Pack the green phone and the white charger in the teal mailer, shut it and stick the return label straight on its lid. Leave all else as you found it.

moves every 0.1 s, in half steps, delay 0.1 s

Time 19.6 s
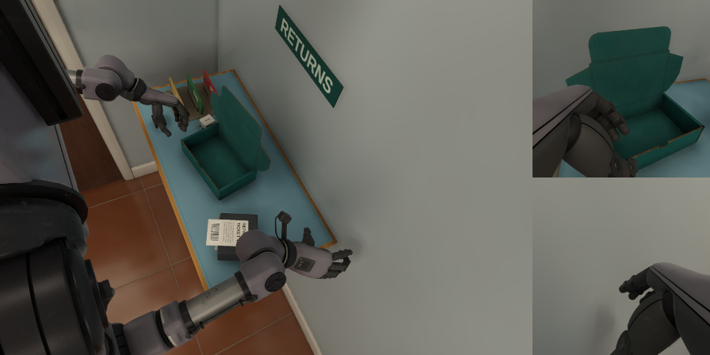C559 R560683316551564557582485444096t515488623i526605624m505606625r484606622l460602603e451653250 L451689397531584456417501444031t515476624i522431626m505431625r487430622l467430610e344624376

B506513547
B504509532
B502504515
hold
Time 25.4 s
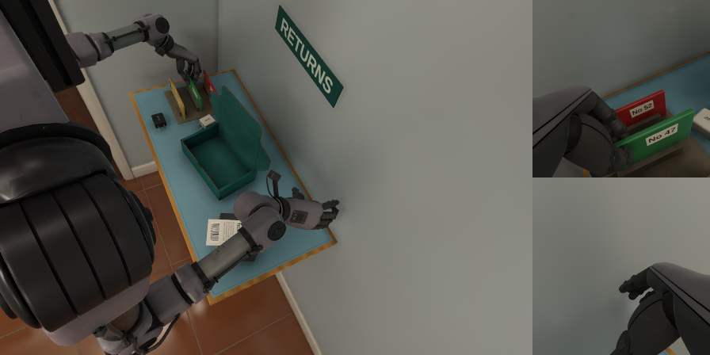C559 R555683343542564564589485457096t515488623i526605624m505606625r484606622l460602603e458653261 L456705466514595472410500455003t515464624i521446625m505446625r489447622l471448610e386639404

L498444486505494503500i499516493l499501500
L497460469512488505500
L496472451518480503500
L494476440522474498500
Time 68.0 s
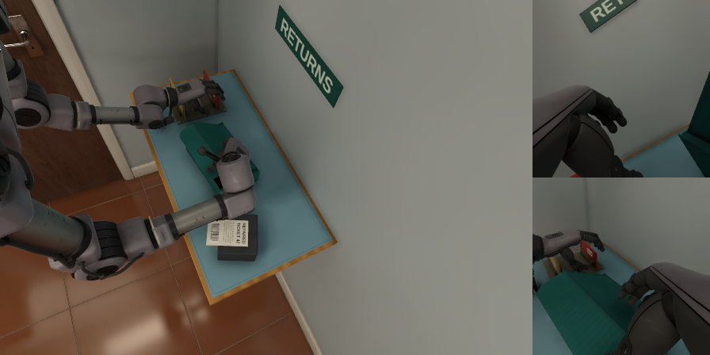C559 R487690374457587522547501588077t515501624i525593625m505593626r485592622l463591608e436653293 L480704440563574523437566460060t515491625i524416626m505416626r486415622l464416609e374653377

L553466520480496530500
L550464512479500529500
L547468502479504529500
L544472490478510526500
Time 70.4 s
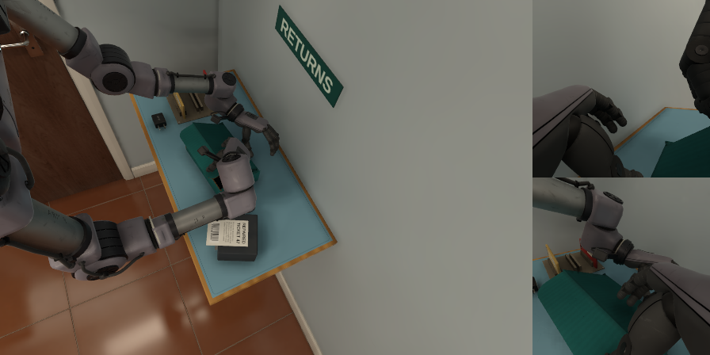C559 R488690374457587522547501588077t515501625i525593625m505593626r485592622l463591608e436653293 L521707393533577445412546510060t515491625i524416626m505416626r486415622l464416609e422639397

L500504497
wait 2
Lt500500499
hold
R498502499504500498500t500502500i500496500m500497500r500497500l501497501
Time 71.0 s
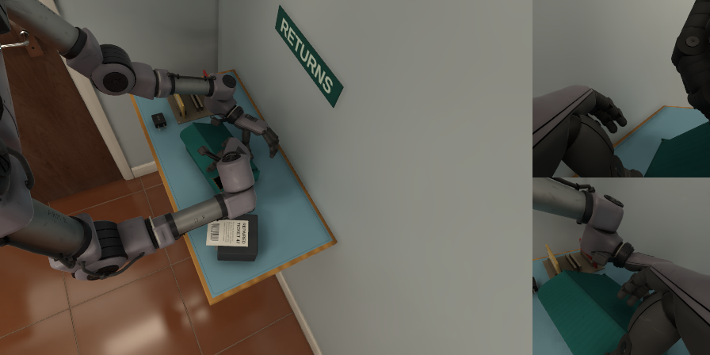C559 R488690374457587522547501588077t515501625i525593625m505593626r485592622l463591608e436653293 L521708392533577445412546510059t515490624i524416626m505416626r486415622l464416609e422639397

R497504497509500495500t500506500i499492500m500493500r501494500l501493501
R497506495515500491500t500509500i499490500m500490500r501491500l502491501 Lt501502500
R499506494519500490500t499511500i499489500m500489500r501490500l502491500
R499508494523500488500t499511500i499495500m500495500r500495500
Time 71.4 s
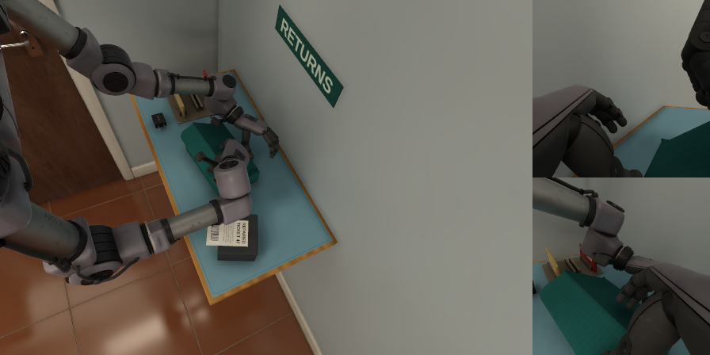C559 R487691374461587529546492588064t516505625i524583625m505585626r486585622l465580611e434653290 L521708392533577445412546510059t515489624i524416626m505416626r486415622l464416609e422639397

R499508494523500488500t499510500i500496500m500495500r500495500 Lt501503500
R501510496522500489500t499502500m500499500
R506510499522502489500t500507499i500494499m500496499r500497500
R507512501519502490500t500514498i499491499m500495499
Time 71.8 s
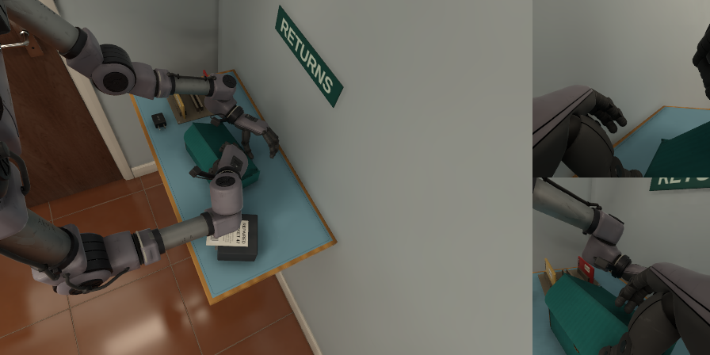C559 R488692373468584543545474585053t516510625i523578625m505579626r486579622l466577610e431653286 L521708392533577445412546510059t515490624i524416626m505416626r486415622l464416609e422639397

R509512502515500491500t500518498i499491499m500494499 Lt501504501
R511510506509500495500t499518498
R515508510t498501500i501507501m500503500
R514510511497500500500t497499500i501509501m500504501
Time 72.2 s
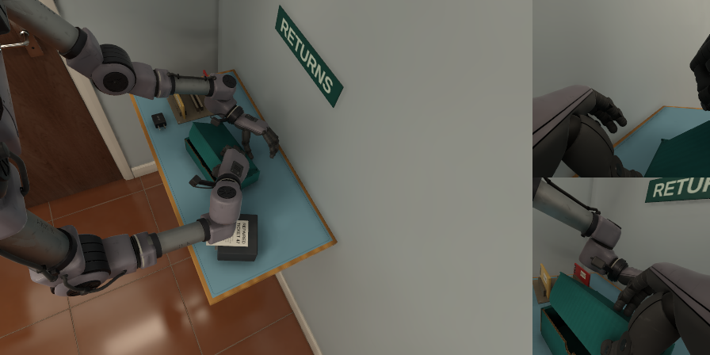C559 R490694374472582550544464583038t517518624i523570624m505573624r486578622l466577610e430653286 L521708392533577445412546510060t514491625i524416626m505416626r486415622l464416609e422639397

R514510511496500502500i501509501
R509514508496500502500t496500500i500502500 Lt502502499
R506518505496500502500t495502500
R500520500i500498500
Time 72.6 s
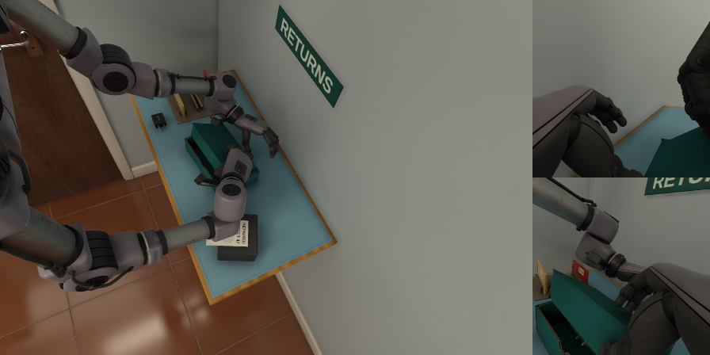C559 R492697375470583548544468584049t517513624i523579625m505577625r486578622l466577610e433653288 L521708392533577445412546510060t515490625i524416626m505416626r486415622l464416609e422639397

R495522496501500498500t495504500
R491524492505500497500t498506500i500498500m500498500r500497500 Lt501504500
R489522491508500494500t499509499i500497499m500496499r500499500l501496499
R488520490509498495500i500497500l501495499
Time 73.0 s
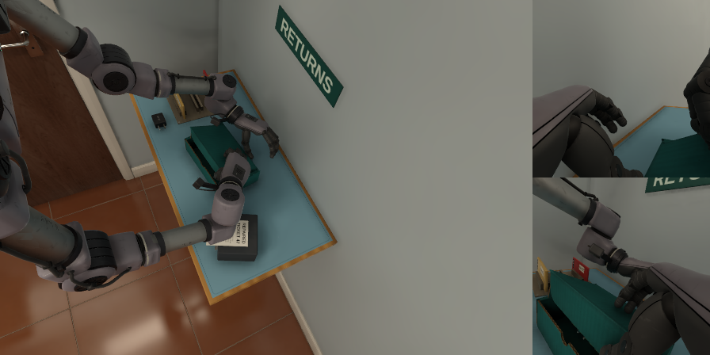C559 R491700374472582550544465582050t516513625i523577625m505579626r486579622l466577610e432653288 L521708392533577445412546510060t515491624i524416626m505416626r486415622l464416609e422639397

R488518490509498495500r500499499
R489516491507500498500l500499500
Rr500499500
R494506498499498502500r500499500 Lt500502500
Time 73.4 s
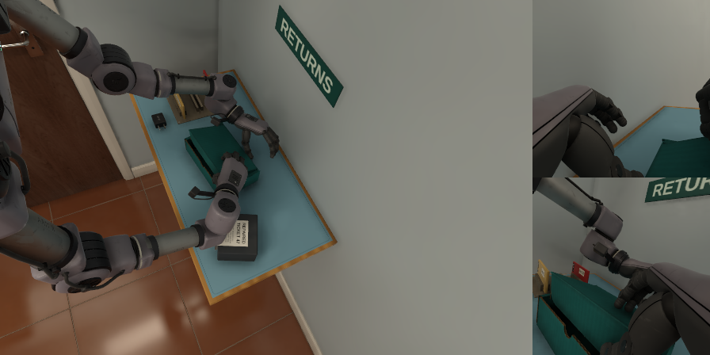C559 R490703373475579556543457579048t516515624i523575625m505582626r486582622l466574609e430653287 L521708392533577445412546510061t516491624i524416626m505416626r486415622l464416609e422639397

hold
hold
R487504500492500504500t500503500i500499500m500497500r500499500
R477504502486500504500t500499500i500499500m500499500r500500501l500500501
R468506505482500506500i500501500m500501500r500501500l500501500 Lt500501500
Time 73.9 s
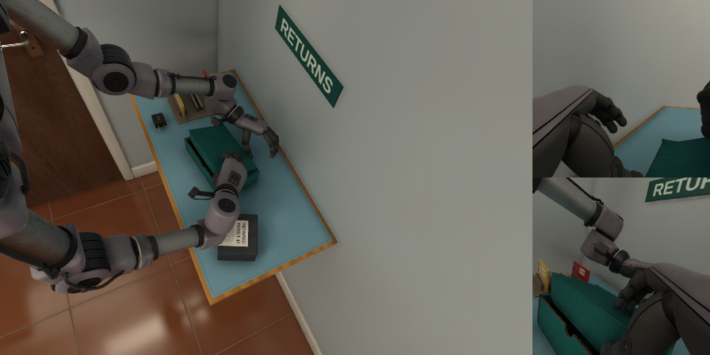C559 R489702373475580555543459580048t516515624i523575625m505582626r486582622l466574609e429653287 L521708392533577445412546510061t515492624i524416626m505416626r486415622l464416609e422639397

R468506505481500505500i500502500
R468512497483502499500t500499500i500503500m500501500r500500499l500501499
R472518493488504493500m500501500r500499500l500502500 Lt500501500
R476522491492504491500t500495500i501505500m500504500r500502500l499505500
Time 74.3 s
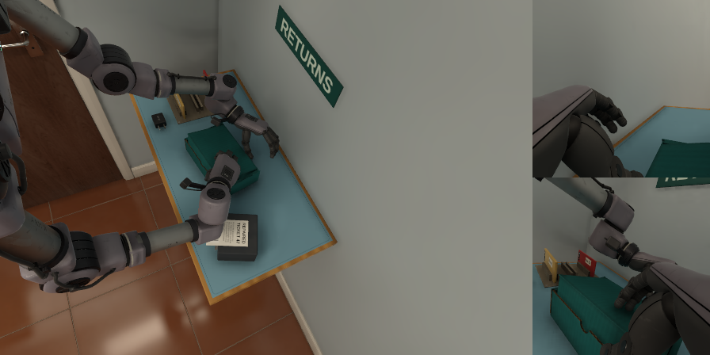C559 R484703373475586545544469584051t516514624i523576625m505584626r486586622l466575609e424653287 L521708392533577445411545510061t515492624i524416626m505416626r486415622l464416609e422639397

R479524491495504488500t500492500i501511500m500508500r500505500l498510500 Lt500501500
R482526490496504486500t499491500i501512500m500510499r499507500l497513500
R484524492496504486500m500509499r499506500
R487522494496504486500 Lt500500499
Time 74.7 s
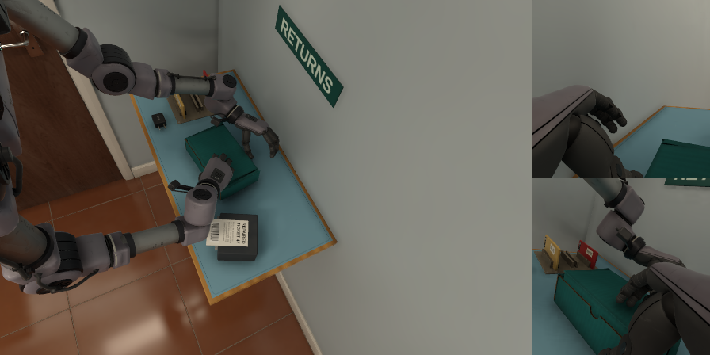C559 R480708371485589543545468583068t516506624i524587626m505593625r485594621l464586609e417653286 L521708392533577445411545510060t515491625i524416626m505416626r486415622l464416609e422639397

R488522495495504488500m500501500
R491514498m500497501r500498501
R493508499498500499500m500495501r500496501 Lt500502500
Rm500494501r500495501
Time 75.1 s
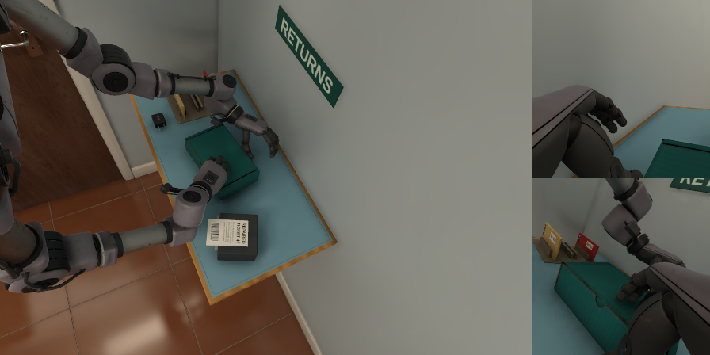C559 R479711370495591541544465583076t515503624i524590625m505599625r485599621l463590609e412652286 L521708392533577445411545510059t515489624i524416626m505416626r486415622l464416609e422639397

Rm500493501r500495500
R497502497t500501500i500499500m500497500r500498500l501496501 L499498502
R497486495t500505500i500495500m500495500r500496500l502493501 L498486512t500502501
R499464489t500508500i499492500m500492500r501493500l502490500 L498468524
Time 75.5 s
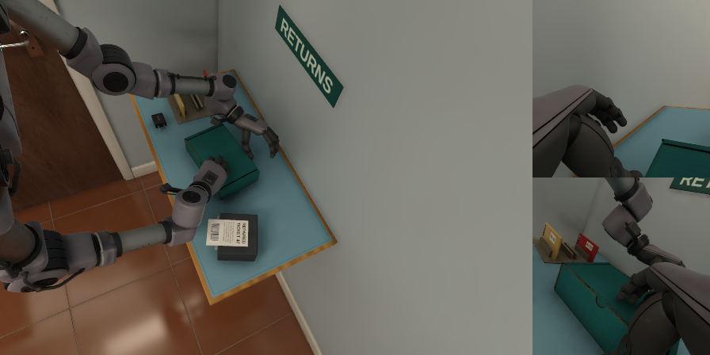C559 R479711371495591541544465583075t515503624i524590625m505596625r485596622l463589609e412652286 L521708392533577445411545510060t515491624i524416626m505416626r486415622l464416609e422639397

R504442480497504500500t500511500i499490500m500491500r501491500l502490500 L498452537t500499500
R505434465496508499500t500511500i499489500m500490500r501490500l502491500 L499444548499498502500
R510446444494518495500t500510500i499489500m500489500r501490500l501495500 L492452558502490507500
R516468430493526489500t500509500i500495500m500489500r501489500l501496500 L483466561504482514500
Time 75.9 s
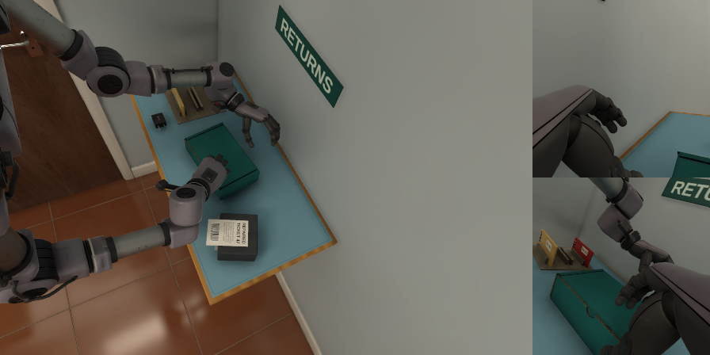C559 R479700366496592539546467582053t515514624i523579626m505586625r486587622l466576610e409651281 L521698400533577445411545509060t515491624i524416626m505416626r486415622l464416609e418642397

R515482422493532486500t500503500i500495500m500489500r501489500l501496500 L472474565504474517500
R511494426497534485500t500502500i500496500m500495500r501490500 L470478566504470517500
R508500427498534483500t500503500m500495500r500495500 L470476566507468516500
R504502429500534482500m500499500r500497500 L471476561507468516500
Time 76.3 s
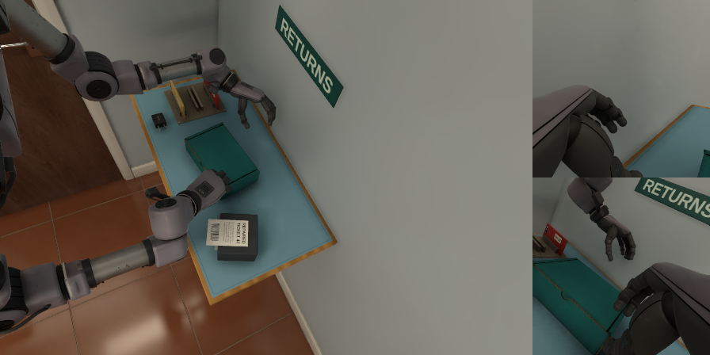C559 R483695350513593535560465572035t515521625i523571626m505573625r487573622l467571610e402647267 L516692414533582454406535494060t515490624i524416626m505416626r486415622l464416609e410646396

R503500430498534480500t501509498i500495499m500497499 L473478558507468516500
R500500430498534480500t500500499i500500499m500499500 L472478557510466516500
R499498429498534480500t500499500i500501500m500498500 L473478552510468516500
R496496429500534482500 L474482548510468516500
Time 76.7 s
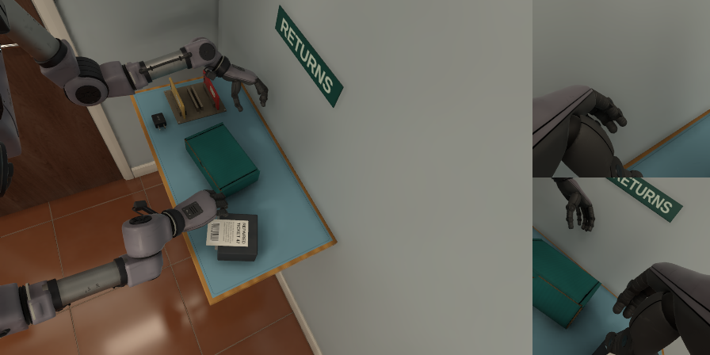C559 R484694335533590529571456556026t516528623i522567625m505570625r487570622l467570610e393641258 L509687428533589467407524473060t515491624i524416626m505416626r486415622l464416609e404648393

R493492430501534480500 L474484551510468516500
R493490430501534480500 L473488545509468515500
R490490430501534480500 L472490544510468513500
R486490429501534480500 L470492546513466513500
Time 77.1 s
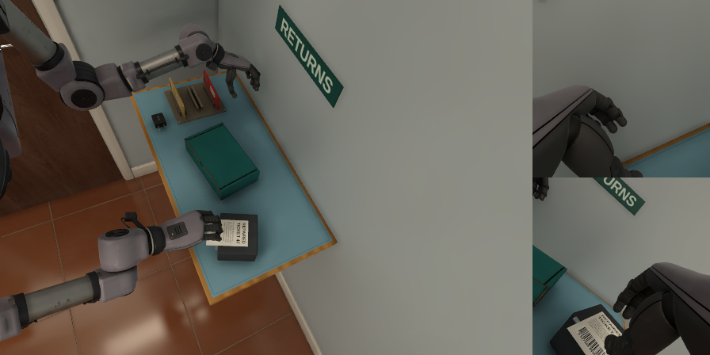C559 R484692319551584519575446537029t515524624i522569625m505569625r487570622l467570610e385634252 L503683439529594480414517453060t515491624i524416626m505416626r486415622l464416609e403649391

R485492430502532481500 L470494540514466511500
R483492429506534479500 L470496540514466509500
R479494434508530478500 L468502536513468506500
R478498438511526478500 L465508536517468504500
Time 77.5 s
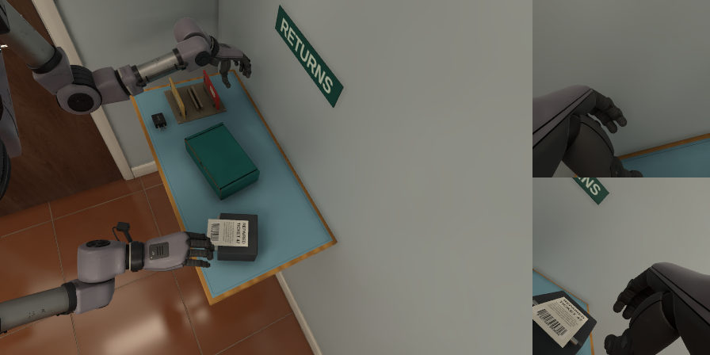C559 R482689304566575508573434517029t515525624i522569625m505569625r487570622l467570610e379629250 L496682449525597495427516433060t515491624i524416626m505416626r486415622l464416609e402649388

R481500451510520482500 L461514532523472498500
R487500466506514487500 L462520528528480492500
R493500484 L466526519527494486500
L471530507525510482500
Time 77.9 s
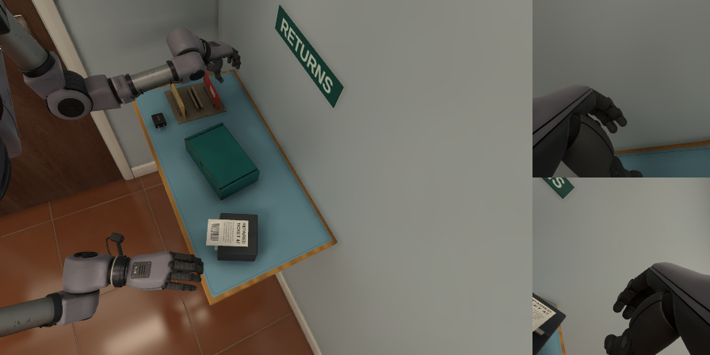C559 R478688293576565502565424502029t515525624i522569625m505569625r487570622l467570610e378627249 L488684457526595515442528423060t515490624i524416626m505416626r486415622l464416609e396651384

R500500500500502500500 L474526497524520481500
R500502500 L474524491521524481500
L474518484516528480500
L472514480515530481500
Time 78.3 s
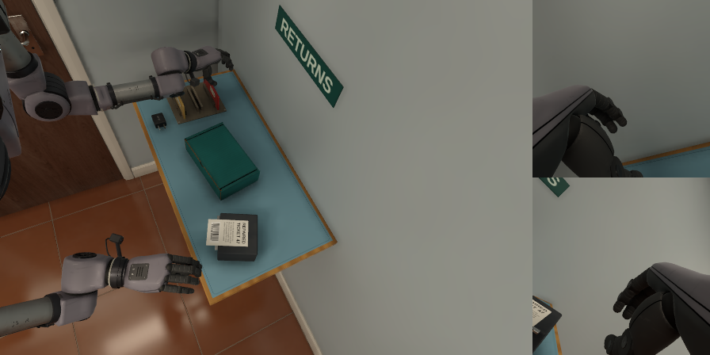C559 R478688292577564501564423501029t515525624i522569625m505569625r487570622l467570610e378627249 L483689458541587528439548437060t515490624i524416626m505416626r486415622l464416609e382653384

L471510479514530483500
L469508477511530483500
L468502476511532483500
L466500472513532485500
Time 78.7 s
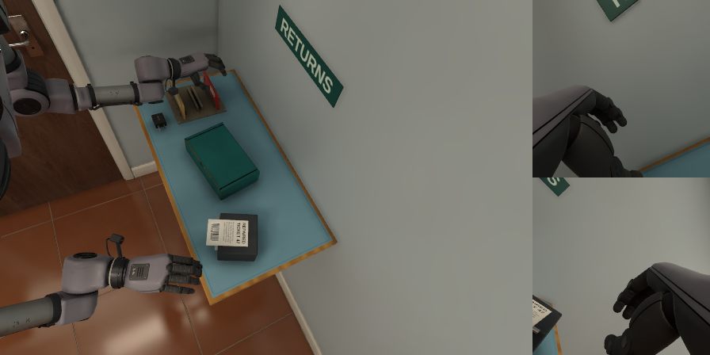C559 R478688292577564501564423501029t515525624i522569625m505569625r487570622l467570610e378627249 L477691453558578525435562457060t515490624i524416626m505416626r486415622l464416609e370653386

L466496472511532486500
L467492471509534486500
L468488473509534489500
L469486475508532491500
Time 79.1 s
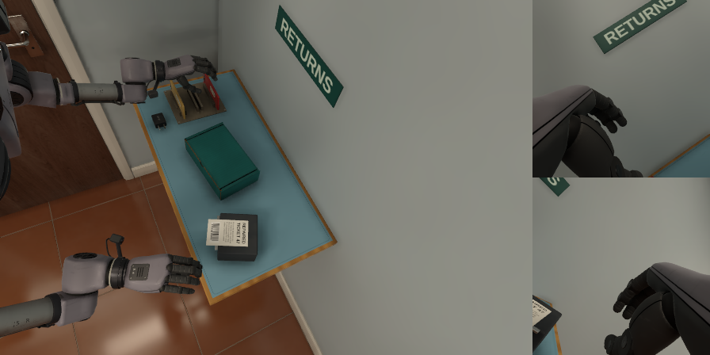C559 R478688292577564501564423501029t515525624i522569625m505569625r487570622l467570610e378627249 L470690446571569516434572479060t515490624i524416626m505416626r486415622l464416609e359651391

L474488478506526492500
L483490486504518495500
L492494491503512497500
hold
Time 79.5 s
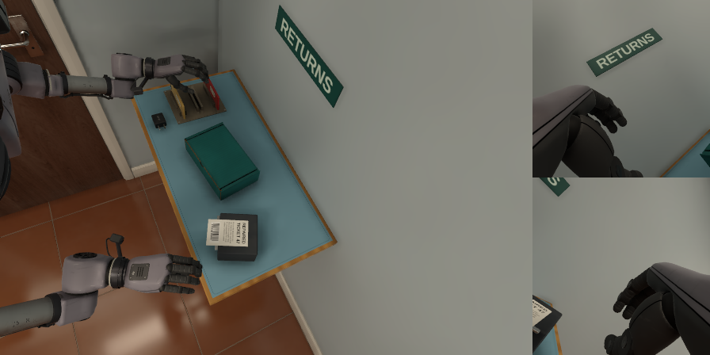C559 R478688292577564501564423501029t515525624i522569625m505569625r487570622l467570610e378627249 L465687441576565505435576496060t515491624i524416626m505416626r486415622l464416609e353649396

L500500500
hold
B501501500
B505508501
B513520501
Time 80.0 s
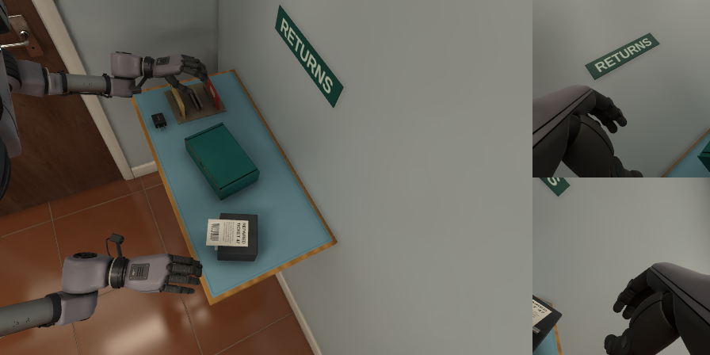C559 R478688292577564501564423501029t515525624i522569625m505569625r487570622l467570610e378627250 L465687441577564504436577497060t515490624i524416626m505416626r486415622l464416609e353649396

B519530502
R501500508 L501496508500500500500 B520532502
B515524502
hold
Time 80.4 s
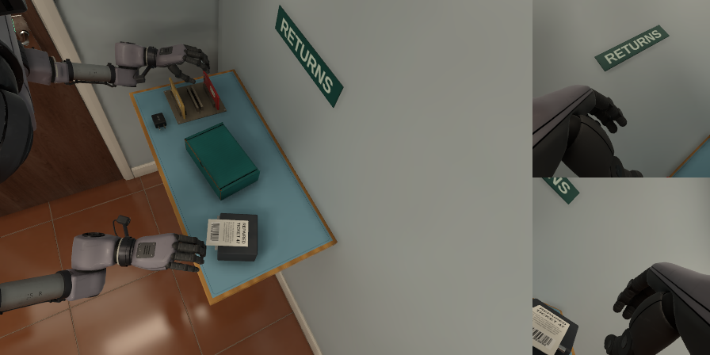C559 R479688306577564502564423501029t515525624i522569625m505569625r487570622l467570610e379627262 L465686455577564504436577497060t515490624i524416626m505416626r486415622l464416609e354649409

hold
hold
hold
hold
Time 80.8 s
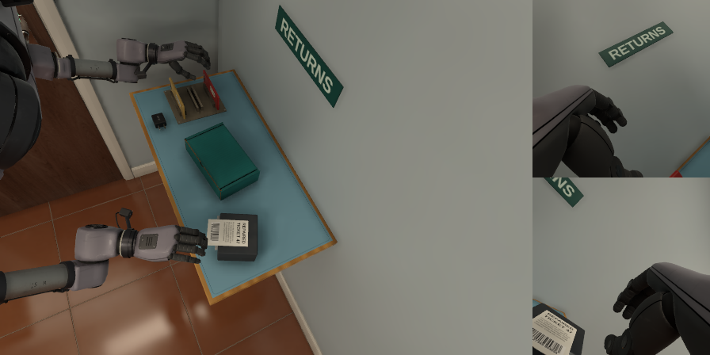C559 R479688308577564501564423501029t515525624i522569625m505569625r487570622l467570610e379627265 L465687457577564504436577497060t515491624i524416626m505416626r486415622l464416609e354649412

hold
hold
Lt506497501i500495500m500499500
Lt532481499i502484498m500486501r500495500l500499500
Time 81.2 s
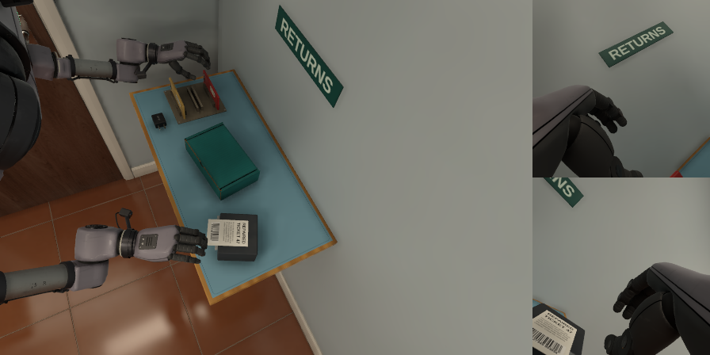C559 R479688309577564502564423501029t515525624i522569625m505569625r487570622l467570610e379627265 L465686457577564504436577497060t515490624i524416626m505416626r486415622l464416609e354649412

Lt551457486i504462489m500461497r498480499l498491497
Lt547436467i505452477m500444484r496460491l496480492
Lt515429455m500454481r496455483l494472484
Lt486445463i502483486m500475485r497468483l494475482
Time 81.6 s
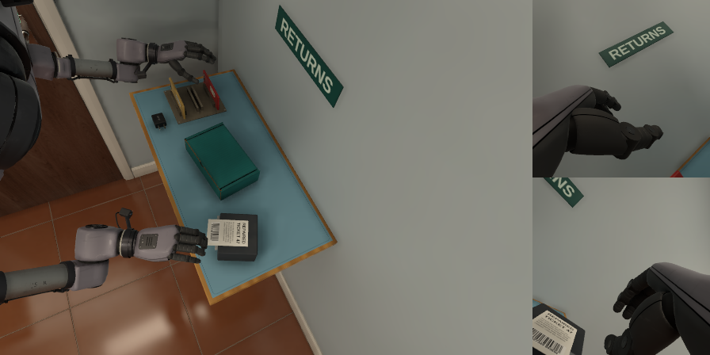C559 R479688309577564502564423501029t515525624i522569625m505569625r487570622l467570610e379627265 L465686457577564504436577497059t568451611i528378615m505377623r484393620l462406606e354649412

Lt481471481i501492492m500490491
Li501494494m500493493r499491491
Lt496497499r499493493l499496495
R495508509
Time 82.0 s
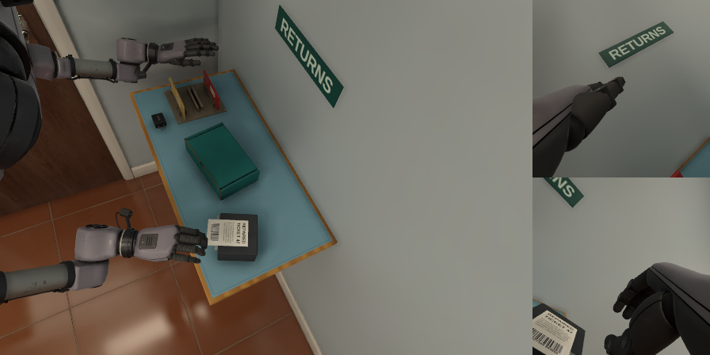C559 R479688309577564502564423501029t515525624i522569625m505569625r487570622l467570610e379627265 L465686457577564504436577497029t558397575i530358599m505349605r480360603l456381589e354649412

R486518523 Lm500500499
R475530542 Lm500499499
R466542560 Lm500500499
R467538561
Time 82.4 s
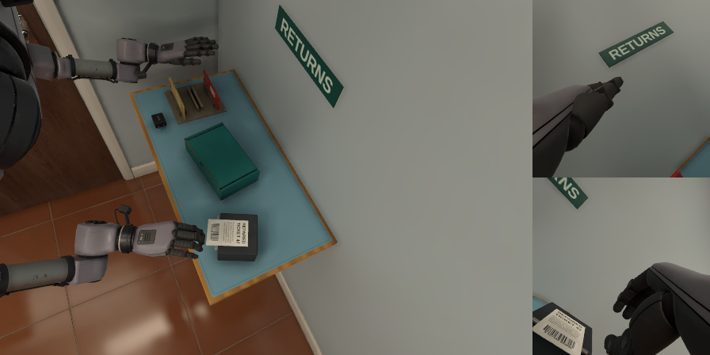C559 R476692313577564501564423501029t515525624i522569625m505569625r487570622l467570610e378629271 L465686457577564504436577497030t556396574i530357597m505346602r480355597l456378585e354649412

R478526549
R487516528
hold
R499502502
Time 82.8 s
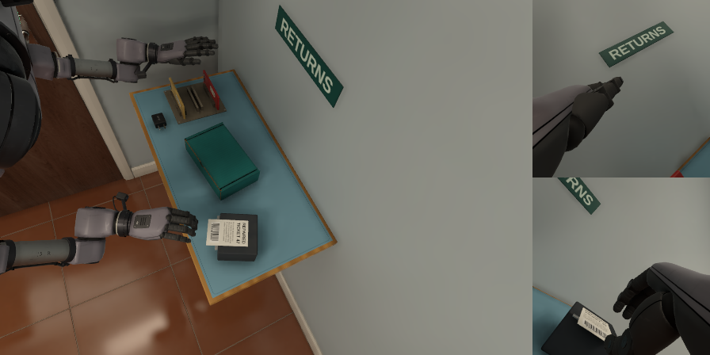C559 R471698324577564501564423501029t515525624i522569625m505569625r487570622l467570610e376632282 L465686457577564504436577497030t556396574i530357597m505347602r480355597l456378585e354649412

R500500500
hold
R508506499t500503500i500497500m500497500r500497500l501497500
R520518498i500498500m500499500
R531528500t500501500i500499500m500499500r500499500l500499500
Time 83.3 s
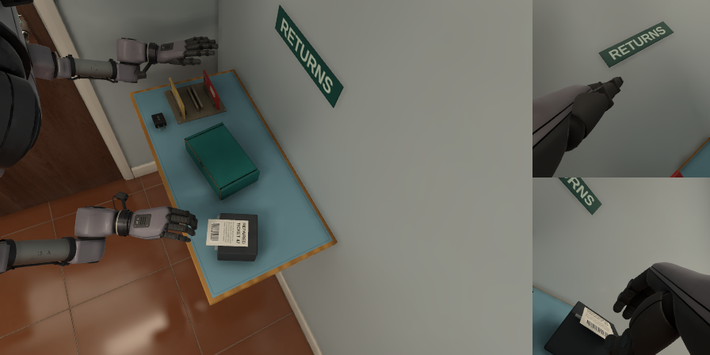C559 R471699324577564502564423501028t515525624i522568625m505568625r487569622l467570610e377632282 L465686457577564504436577497030t556396574i530357597m505347602r480355597l456378585e354649412

R538534501t500501500i500499500r500499500l500499500
R543530502t500505499i500497499m500498500
R543520502t500501500i500499500m500499500
R534510502t500502500i500499500
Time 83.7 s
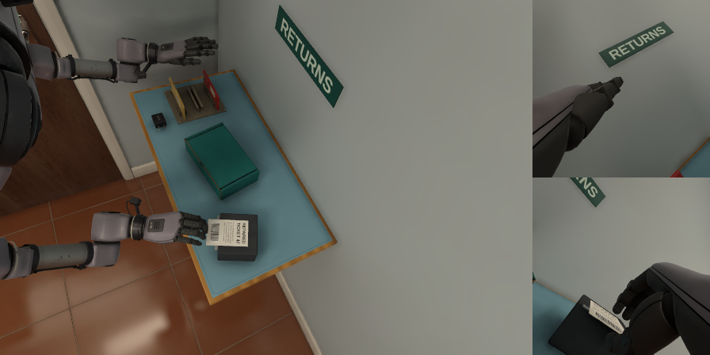C559 R479705324577564502564423501023t515528624i522566625m505567625r487567622l468567610e385638282 L465686457577564504436577497030t556396574i530357597m505347602r480355597l456378585e354649412

R526504500t500498500i500501500
R516502500t500498500i500501500
R507500501
hold
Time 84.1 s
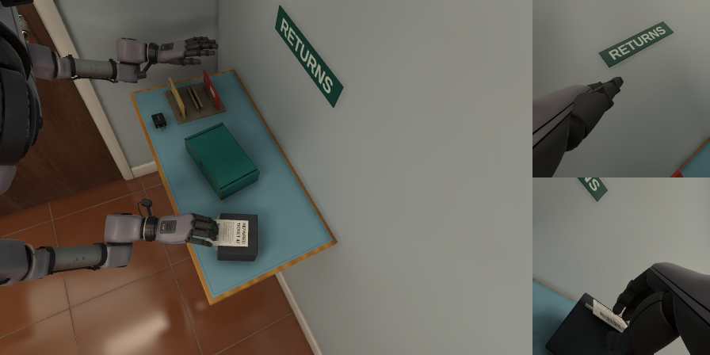C559 R485706324577564502564423501023t515528624i522566625m505566625r487567622l468567610e389641282 L465686457577564504436577497030t556396574i530357597m505347602r480355597l456378585e354649412

R500500500
Rt500499500i500501500l500499500
Rt500502500i500497500m500497500r500496500l501495500
Rt500504500i500496500m500495500r500495500l501494500
Rr500495500l501494500
